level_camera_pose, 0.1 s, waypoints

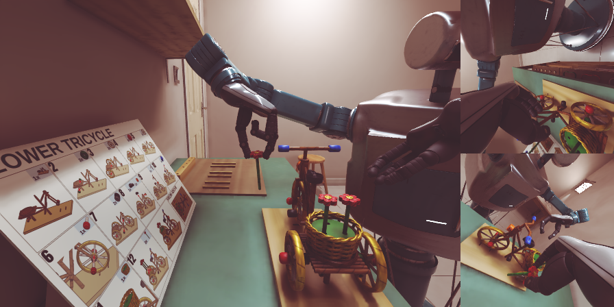R 53 107 420, -1 98 -21, 94 -6 -33, 12, tips 16 28 125, 15 65 126, 6 45 63. L 258 131 337, -75 66 -1, -22 -27 -94, 30, tips 15 -25 124, 21 -69 125, 4 -69 125. Base. Camera 1121, 0 25 97, 100 1 0
R513527355499598479594494467012t500500500i500500500m500500500 L564533334425566499478473406030t500500500i500500500m500500500 B500500500

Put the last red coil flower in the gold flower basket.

R527524341497597474599499484000t500510498i501491498m500499500
